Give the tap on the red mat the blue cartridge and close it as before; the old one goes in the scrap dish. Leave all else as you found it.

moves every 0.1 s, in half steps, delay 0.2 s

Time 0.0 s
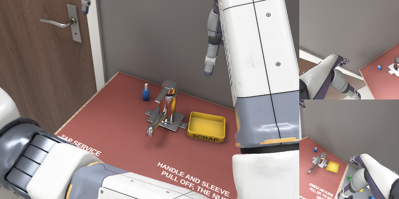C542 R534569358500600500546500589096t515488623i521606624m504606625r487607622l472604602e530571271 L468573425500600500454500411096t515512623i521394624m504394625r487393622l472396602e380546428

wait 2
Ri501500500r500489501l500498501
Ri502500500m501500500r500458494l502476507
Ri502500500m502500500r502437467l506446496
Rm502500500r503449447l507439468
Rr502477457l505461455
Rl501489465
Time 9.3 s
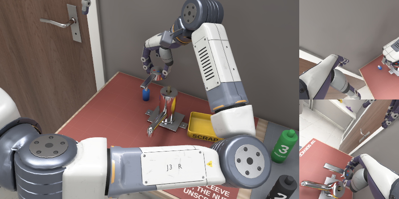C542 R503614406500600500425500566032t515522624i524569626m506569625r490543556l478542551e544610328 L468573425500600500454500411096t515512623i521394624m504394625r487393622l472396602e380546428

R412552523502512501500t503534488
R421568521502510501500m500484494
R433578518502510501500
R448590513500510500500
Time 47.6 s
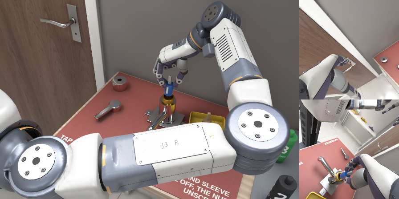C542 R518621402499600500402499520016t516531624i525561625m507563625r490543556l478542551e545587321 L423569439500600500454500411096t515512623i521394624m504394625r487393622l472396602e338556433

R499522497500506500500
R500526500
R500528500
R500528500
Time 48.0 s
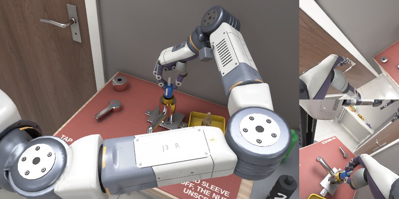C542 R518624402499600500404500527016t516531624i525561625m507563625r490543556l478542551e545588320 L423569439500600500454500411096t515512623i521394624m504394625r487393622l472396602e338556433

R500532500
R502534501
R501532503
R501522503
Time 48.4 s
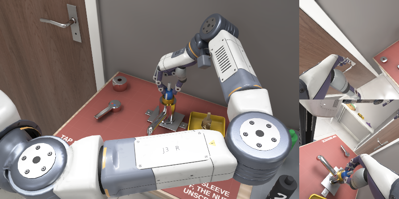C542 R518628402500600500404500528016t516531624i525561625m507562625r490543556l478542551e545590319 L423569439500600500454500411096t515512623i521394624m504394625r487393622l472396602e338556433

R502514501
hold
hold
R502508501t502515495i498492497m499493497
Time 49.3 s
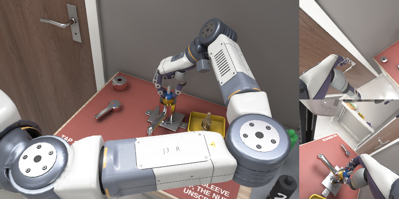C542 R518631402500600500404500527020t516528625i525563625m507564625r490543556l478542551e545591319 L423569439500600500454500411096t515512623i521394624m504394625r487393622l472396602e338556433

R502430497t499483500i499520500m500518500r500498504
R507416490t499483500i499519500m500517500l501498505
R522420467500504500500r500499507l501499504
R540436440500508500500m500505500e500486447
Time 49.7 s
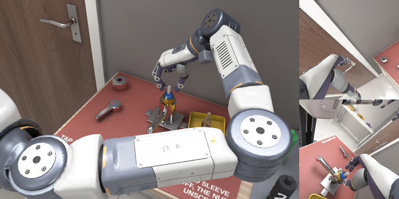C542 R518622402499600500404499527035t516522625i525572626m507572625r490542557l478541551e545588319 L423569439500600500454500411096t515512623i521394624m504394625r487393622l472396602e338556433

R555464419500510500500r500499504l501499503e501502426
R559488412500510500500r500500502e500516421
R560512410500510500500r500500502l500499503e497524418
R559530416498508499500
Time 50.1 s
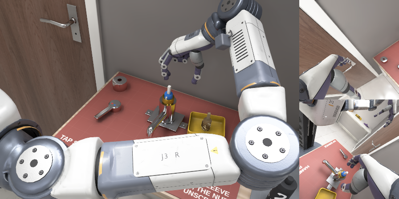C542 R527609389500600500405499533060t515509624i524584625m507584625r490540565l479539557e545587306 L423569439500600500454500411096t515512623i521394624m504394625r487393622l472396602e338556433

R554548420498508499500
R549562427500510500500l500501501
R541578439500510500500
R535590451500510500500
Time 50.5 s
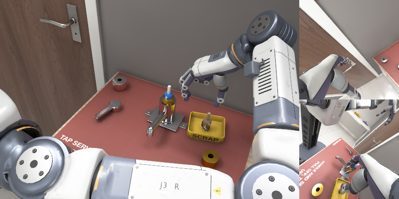C542 R537614374500600500407500538060t515509624i524584625m507584625r490540566l479538559e544592294 L423569439500600500454500411096t515512623i521394624m504394625r487393622l472396602e338556433

R526598465498510499500
R517598475498510499500
R509584487500510500500
R504566493500510500500
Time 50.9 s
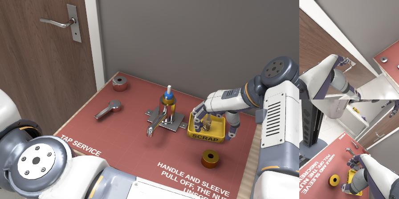C542 R544632363500600500411500545060t515509624i524584625m507584625r490540566l479539560e540598281 L423569439500600500454500411096t515512623i521394624m504394625r487393622l472396602e338556433

R501538498
hold
hold
hold
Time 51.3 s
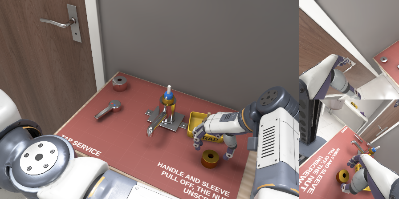C542 R546646361500600500413500550060t515509624i524585625m507584625r490540566l479539560e539600278 L423569439500600500454500411096t515512623i521394624m504394625r487393622l472396602e338556433

hold
hold
R501500498
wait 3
R500510500
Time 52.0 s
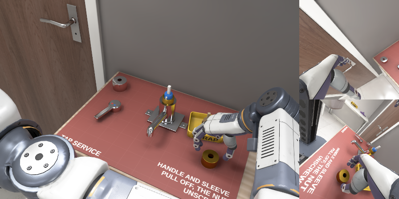C542 R546646361500600500413500550060t515509624i524585625m507584625r490540566l479539560e539600277 L423569439500600500454500411096t515512623i521394624m504394625r487393622l472396602e338556433

R500520500
R500528500
R500528500t500505500i499495500m500495500
R500522500
R499516502t500505500i500495500m500495500
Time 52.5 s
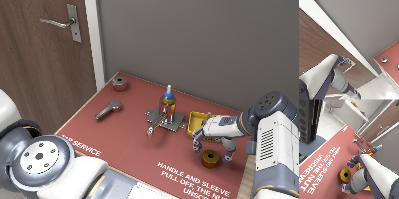C542 R546649361500600500413500550060t515509624i524585625m507584625r490540566l479539560e539600277 L423569439500600500454500411096t515512623i521394624m504394625r487393622l472396602e338556433

Rt500504500i500495500m500495500
Rt500504500i500495500m500495500
Rt500504500i500495500m500495500
Rt500504500i500495500m500495500
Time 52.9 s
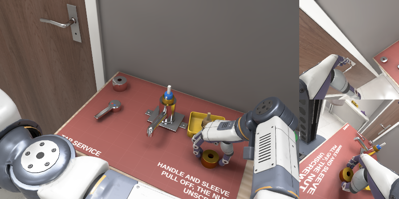C542 R546653361500600500413500550049t515515624i524578625m507578625r490540566l479539560e539600278 L423569439500600500454500411096t515512623i521394624m504394625r487393622l472396602e338556433

Rt499500500i500495500m500495500
Rt500505499i500498499m500498499
Rt501518497i499493499m499493498r500500498l500500498
Rt503530492i499489497m499489496r500500497
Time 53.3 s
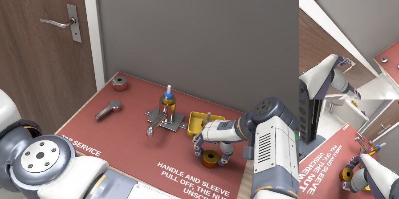C542 R546653361500600500413500550042t515516625i524573626m507573626r490540566l479539560e539600278 L423569439500600500454500411096t515512623i521394624m504394625r487393622l472396602e338556433

Rt503532491i498485497m499486495l501500497
Rt502531491i498483496m500484495r500500497
Rr500500497l501501498
R500486500r500500497l501501498
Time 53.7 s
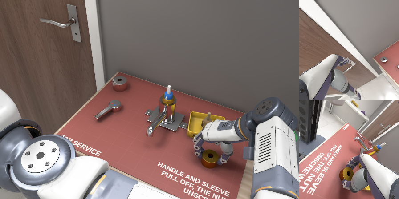C542 R546653361500600500413500550038t516520624i524573625m506573625r490540563l479539557e539600278 L423569439500600500454500411096t515512623i521394624m504394625r487393622l472396602e338556433

R500462500r500500497l500500498
R497430505500502500500r500500497l500500498
R491404513500508500500
R481394528500510500500r500501498l500501498
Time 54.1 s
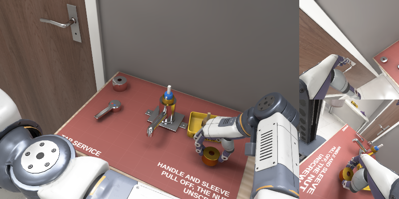C542 R546648361500600500414500550038t515520624i524572625m506572625r490540560l479540554e539600278 L423569439500600500454500411096t515512623i521394624m504394625r487393622l472396602e338556433

R468396544500512500500
R458408559500512500500
R451422573500512500500r499501498l500501499e516472554
R444438583500512500500e517464564
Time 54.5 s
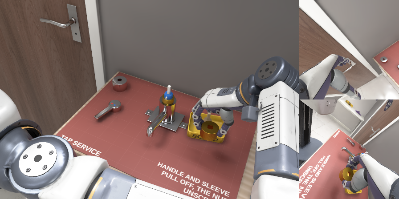C542 R541627368500600500418500557038t515520624i524572625m506572625r491541558l479541552e540598281 L423569439500600500454500411096t515512623i521394624m504394625r487393622l472396602e338556433

R439452591500512500500
R436468592500512500500
R434480595502510501500
R440496585502512501500
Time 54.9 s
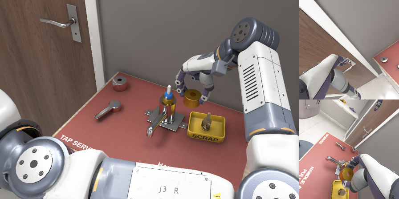C542 R529615385500600500423500563038t515520624i524572625m506572625r490542556l478542551e544592294 L423569439500600500454500411096t515512623i521394624m504394625r487393622l472396602e338556433

R454510568502512501500
R472514542500510500500
R489510517
hold
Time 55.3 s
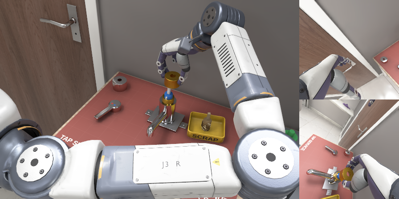C542 R518615401500600500428500569038t515520624i524572625m506572625r490542556l478542551e545588308 L423569439500600500454500411096t515512623i521394624m504394625r487393622l472396602e338556433

hold
hold
R500510500e499494494
R500522500e500500493
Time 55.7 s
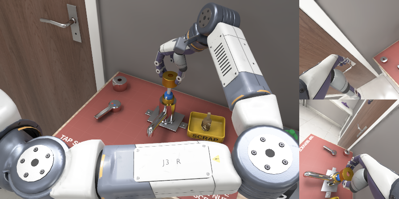C542 R518616402500600500429500570038t515520624i524572625m506572625r490542556l478542551e545588309 L423569439500600500454500411096t515512623i521394624m504394625r487393622l472396602e338556433

R501536498
R501544498
R500546500
R500542500
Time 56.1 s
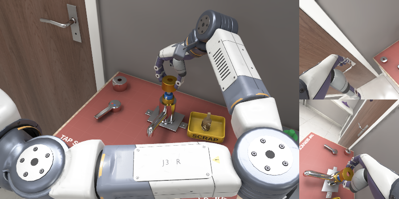C542 R518621402500600500429500570038t515520624i524572625m506572625r490542556l478542551e545588308 L423569439500600500454500411096t515512623i521394624m504394625r487393622l472396602e338556433

R500536500
R498528499
R500516500
R500506500
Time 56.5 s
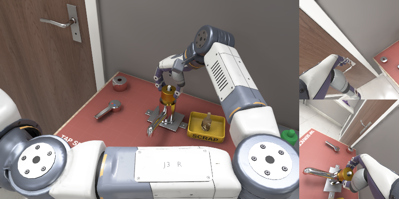C542 R517630402500600500429500570038t515520624i524572625m506572625r490542556l478542551e545591307 L423569439500600500454500411096t515512623i521394624m504394625r487393622l472396602e338556433

hold
hold
R502504501500538500500
R502504501500576500500
R500504500500596500500e494492455
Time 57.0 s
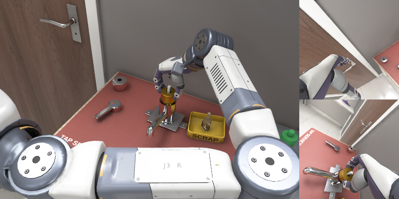C542 R517630402500600500429500570038t515520624i524572625m506572625r490542556l478542551e545591307 L423569439500600500454500411096t515512623i521394624m504394625r487393622l472396602e338556433

R502504501500596500500
R502504501500586500500t501523495i498489498m500489497r500501500
R501504503500556500500t501507499i500497499m500497499
R501504506t500499500i500501500m500501500r500499500
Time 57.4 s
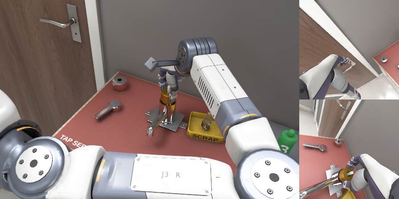C542 R517630402500600500479500598038t515520624i524572625m506572625r490542556l478542551e545590300 L423569439500600500454500411096t515512623i521394624m504394625r487393622l472396602e338556433

R501504506t501497500i500504500m500503500r500499500
R502504508t501496500i500506500m500506500
R500502517t501493500i500509500m500509500r500498503l500500503
R496500524r500499506l501498505
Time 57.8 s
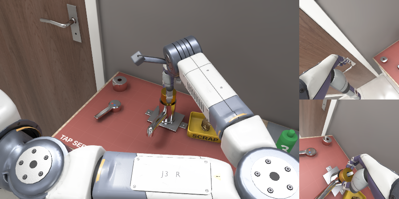C542 R517631402500600500504500600043t515516625i524573625m506573625r490541556l478542551e545590300 L423569439500600500454500411096t515512623i521394624m504394625r487393622l472396602e338556433

R478500529501494498500l500499503
R464500532501488498500t501503500r500500503l501498505
R469500542502484501500t502508500r500500502
R490500551502484501500t500512500r500500502
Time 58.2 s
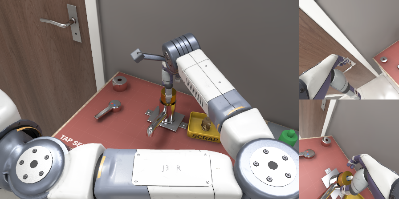C542 R515631407500600500501500600066t514501624i524582625m506582625r490540562l478540555e545588307 L423569439500600500454500411096t515512623i521394624m504394625r487393622l472396602e338556433

R518500546500484500500t497514500r500500502
R539500531501484498500t493513500r500500502l500500501
R550500505501484498500t489509499r500500502
R546502478500484500500t488501499e501508469
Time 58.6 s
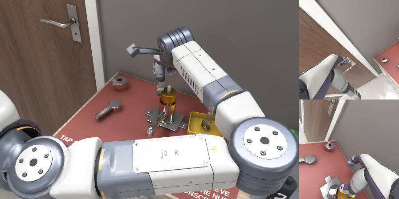C542 R512631415500600500492500600058t524509624i524582625m506582625r490540564l479539559e545587314 L422569439500600500454500411096t515512623i521394624m504394625r487393622l472396602e338556433

R527502456500484500500t491496500e501510452
R502502446500484500500t495490501e499510451
R475502452500484500500t500487502e498510463
R456500468500484500500t504488501e499504480
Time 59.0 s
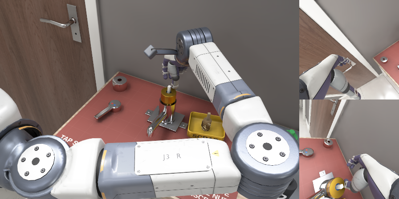C542 R520631413500600500481500598043t510524622i524582625m506582625r490540566l479539560e545589309 L423569439500600500454500411096t515512623i521394624m504394625r487393622l472396602e338556433

R445500492499484502500t509492501e500494507
R446498516499484502500t513500501
R459498540502484501500t512506501
R484500552503486499500t506512501
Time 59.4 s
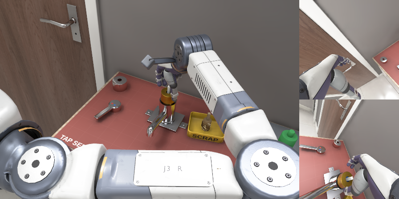C542 R515631406500600500470500596065t506503623i524582625m506582625r490540566l479539560e545590305 L423569439500600500454500411096t515512623i521394624m504394625r487393622l472396602e338556433

R514500548500486500500t499513500
R538500530500484500500t494511500
R550502505500482500500t492507500
R548502479500482500500t489499500
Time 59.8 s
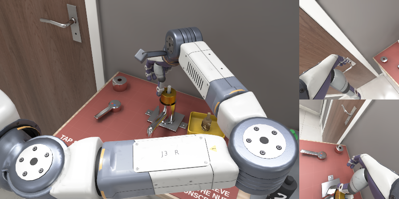C542 R509631414500600500461500592058t527509624i524582625m506582625r490540566l479539560e545588314 L422569439500600500455500411096t515512623i521394624m504394625r487393622l472396602e338556433

R531504458500484500500t488491501
R509504443500484500500t491483502
R479504445500484500500t499480502
R457504457500484500500t507481502
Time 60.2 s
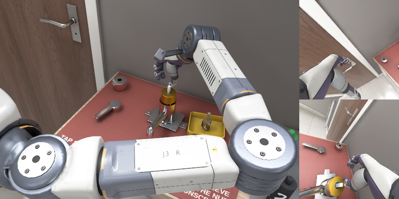C542 R517630413500600500451500587039t512528622i524582625m506582625r490540566l479539560e545590312 L423569440500600500454500411096t515512623i521394624m504394625r487393622l472396602e338556433

R443500484499484502500t513491501
R445498511499486502500t514501501e500490529
R461498537500486500500t510507501e499486548
R484500549500484500500t503511500e498488557
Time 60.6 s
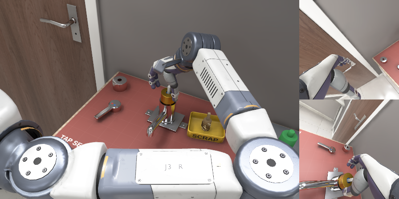C542 R512631404500600500441500581068t509499623i524582625m506582625r490540566l479539560e546591308 L423569439500600500454500411096t515512623i521394624m504394625r487393622l472396602e338556433

R512500547500484500500t496513500
R535500533502484501500t490512500
R549502509503482499500t486506501
R551504481500482500500t488497501
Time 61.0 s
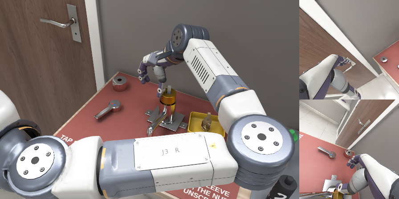C542 R507630412500600499433500574053t530514623i524582625m506582625r490540566l479539560e545589319 L422569439500600500454500411096t515512623i521394624m504394625r487393622l472396602e338556433

R536504457500484500500t489490501
R515504442500484500500t494483501
R486504442500484500500t501478502
R462502453497484501500t510479502
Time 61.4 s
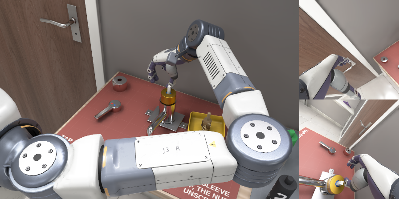C542 R514630411500600500426499567039t510528622i524582625m506582625r490540566l479539560e545591317 L423569440500600500454500411096t515512623i521394624m504394625r487393622l472396602e338556433

R447504474497484501500t520483503
R442500500499486502500t523499503e499492523
R447500525499486502500t527506503e497488544
R458500542499486502500t531516504
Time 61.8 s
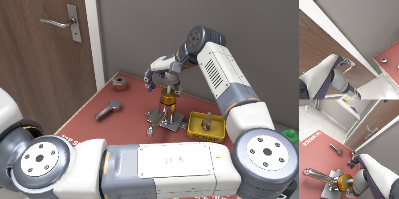C542 R511631403501600501419500558069t496498621i524582625m506582625r490540566l479539560e546592312 L424569439500600500454500411096t515512623i521394624m504394625r487393622l472396602e338556433

R479498546498484503500t529527503
R500496543498484503500t524537502
R520492523501486503500t515543500
R534488496501486503500t507544497
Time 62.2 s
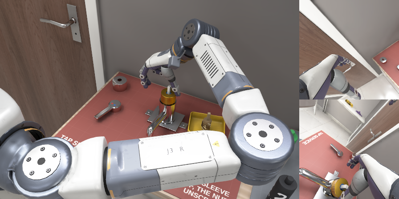C542 R510631409501600500413501549086t516481620i524582625m506582625r490540566l479539560e545590321 L425569438499600500454500411096t515512623i521394624m504394625r487393622l472396602e338556433

R531488451499486502500t506532495
R524484425500488500500t505519496e506500437
R511490437t506510499
Rt504506500
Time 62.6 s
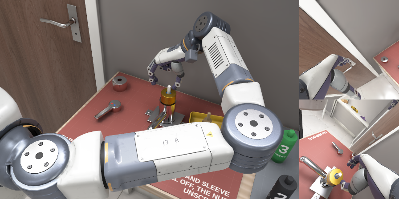C542 R516629410500600500408500538048t520519621i524582625m506582625r490540566l479539560e545592323 L422569440500600500455500411096t515512623i521394624m504394625r487393622l472396602e337556433

R498500499499500502500t494490504
Rt490485504
Rt491486503
hold
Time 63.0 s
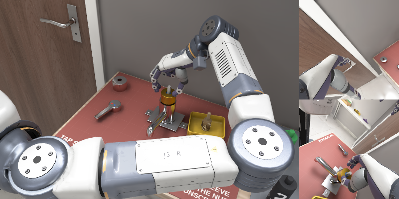C542 R518628402500600500407500536042t524525622i524582625m506582625r490540566l479539560e545591317 L423569439500600500454500411096t515512623i521394624m504394625r487393622l472396602e338556433

hold
R499514502t499506500i500495500m500495500
R498526503t499506500
R497522501t500506500i500495500m500495500
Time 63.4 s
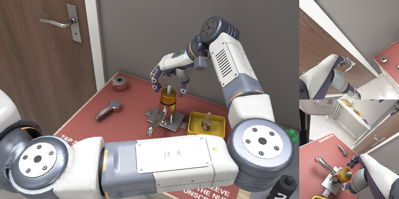C542 R518628402500600500407500536055t515512625i524582625m506582625r490540566l479539560e546592317 L423569439500600500454500411096t515512623i521394624m504394625r487393622l472396602e338556433

Rt500505500i500495500m500495500
Rt500499500i500495500m500495500
Ri500495500m500495500
Rt501501500i499500500m500499500
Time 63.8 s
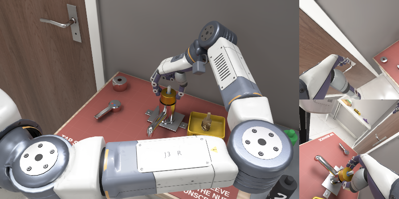C542 R517631402500600500407500536044t515518625i524576625m506576625r490540566l479539560e546593316 L423569439500600500454500411096t515512623i521394624m504394625r487393622l472396602e338556433

R502500501500508500500t501514498i499495499m500495498r500501499l500500499
R503500499500546500500t502526494i499490498m500490497r500500497l500500497
R501500498501588498500t503533490i499485496m499486495l501500497
R498500499501606498500t503531491m499486495r500500497e496496423
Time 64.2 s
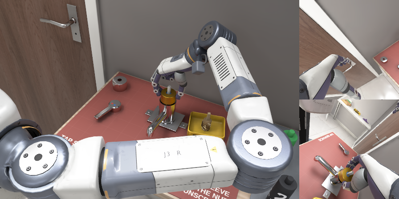C542 R517631402500600500409500540040t515518625i524573625m506573625r490540565l479539559e546593314 L423569439500600500454500411096t515512623i521394624m504394625r487393622l472396602e338556433

R498500499500604500500t504531491i498483496m499484495r500500497l501501498
R499498502502574501500l500500498
R499498502502534501500r500500497l500500498
Rt508532491i497485497l500500498
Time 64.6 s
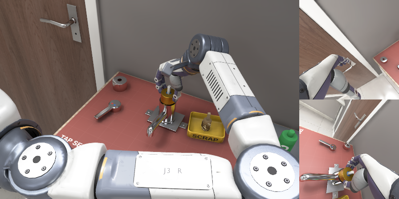C542 R517631402500600500456500590038t512520624i525572625m506573625r490540561l479540556e545592301 L423569439500600500454500411096t515512623i521394624m504394625r487393622l472396602e338556433

Rt509532490r500501497l500501498
hold
Rt506521495i498490498m500489497r500500499
R502498501t501505499i500498499m500497499r500499501l500499501
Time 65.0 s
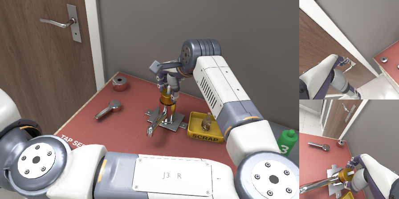C542 R517631402500600500463500593037t511520624i525571625m506573625r490540559l479540553e545592301 L423569439500600500454500411096t515512623i521394624m504394625r487393622l472396602e338556433

Rt500498500i500501500m500501500
Rt500497500i500504500m500504500r500500501
R500492500t500499500i500501500m500502500
R500472500t500498500i500503500m500503500
R500448500t501490500i500511500m500511500r500500502l501500502
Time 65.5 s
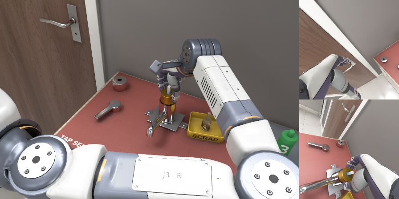C542 R517631402500600500463500593044t511516624i525574625m506576625r490540559l478539554e545592301 L423569439500600500454500411096t515512623i521394624m504394625r487393622l472396602e338556433

R497426501t503488500i499514500m500512500r500500503l500500502
R490416508r500500504e498468521
R473416525500498500500t503496500r499501503l500500502
R453424545498496499500r499501503
